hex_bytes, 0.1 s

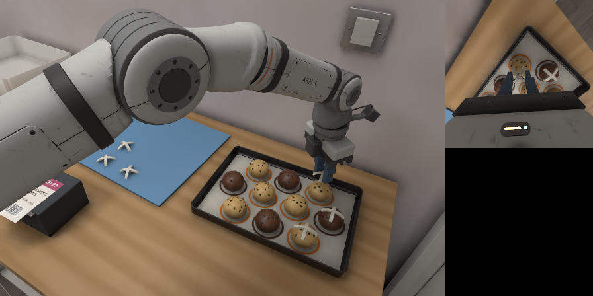R 252 478 512, 15 99 4, 30 0 -95, 25. Base. Camera 558, 2 63 78, 100 -4 0

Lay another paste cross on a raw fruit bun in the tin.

7FE803849800800800CB2800800800
